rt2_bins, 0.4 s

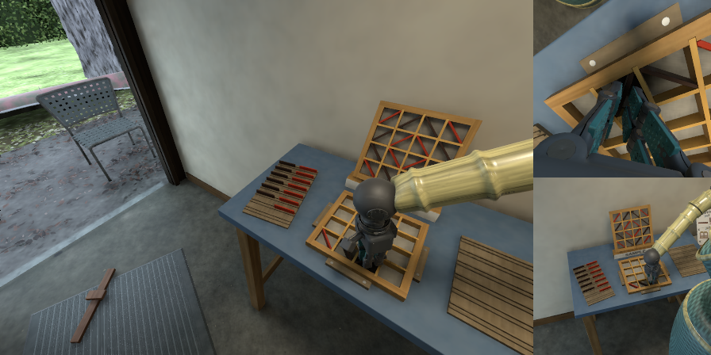R 543 -248 38, 6 -20 -98, 97 26 0, 13. Base. Camera 172 -46 608, 76 13 -64, 14 -99 -4

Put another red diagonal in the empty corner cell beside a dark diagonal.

0 128 128 135 128 128 129 228 128 128 128
